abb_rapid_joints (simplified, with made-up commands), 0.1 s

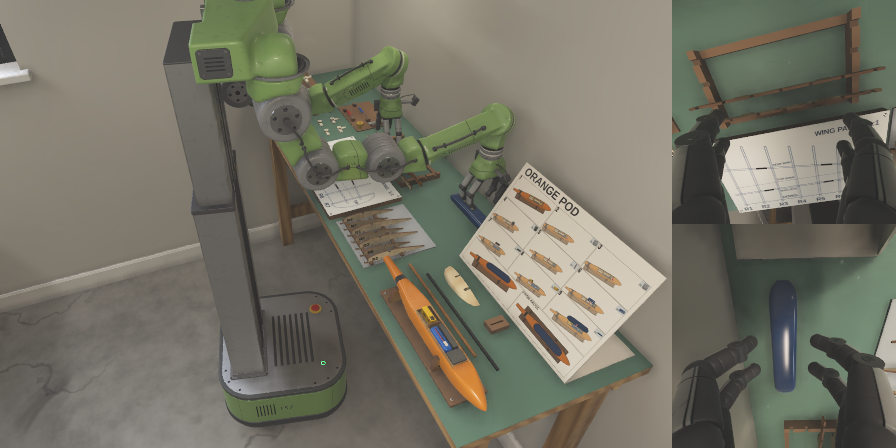R joints -7 23 49 35 129 136 -57, 617 -128 75, 0 0 -100, -97 -24 0, 58, tips 18 -37 147, 18 37 146, -18 37 147, -18 -37 146. L joints -1 -41 95 63 69 -158 160, 417 190 104, 0 0 -100, 0 -100 0, 126, tips 18 74 147, 18 -74 147, -18 -74 147, -18 74 147. Torso joints 722. Base. Camera 68 -1234 998, 9 75 -65, 99 -14 -2
T_ROB_R: MoveAbsJ [-7.3,23.1,48.6,34.9,129.5,135.5,-57.1], v10, fine, tool0;
T_ROB_R: g_MoveTo 58.1;
T_ROB_R: Set_thumb [18.5,-36.9,146.6];
T_ROB_R: Set_index [18.4,37.2,146.3];
T_ROB_R: Set_middle [-18.4,36.8,146.8];
T_ROB_R: Set_ring [-18.4,-36.9,146.4];
T_ROB_L: MoveAbsJ [-1.4,-41.1,95.0,62.8,69.1,-158.4,160.5], v10, fine, tool0;
T_ROB_L: g_MoveTo 126.1;
T_ROB_L: Set_thumb [18.4,74.0,146.6];
T_ROB_L: Set_index [18.4,-74.1,146.5];
T_ROB_L: Set_middle [-18.4,-74.1,146.5];
T_ROB_L: Set_ring [-18.4,74.1,146.5];
Set_torso [721.5];
Set_base [0.0,0.0,0.0];

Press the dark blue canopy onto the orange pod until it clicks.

T_ROB_R: MoveAbsJ [-7.2,23.1,48.5,35.0,129.6,135.4,-57.1], v10, fine, tool0;
T_ROB_R: g_MoveTo 58.2;
T_ROB_R: Set_thumb [18.4,-37.1,146.7];
T_ROB_R: Set_index [18.4,37.2,146.2];
T_ROB_R: Set_middle [-18.4,37.7,146.7];
T_ROB_R: Set_ring [-18.4,-37.1,146.4];
T_ROB_L: MoveAbsJ [-1.4,-41.0,94.9,62.7,69.1,-158.4,160.5], v10, fine, tool0;
Set_base [0.1,0.0,0.0];
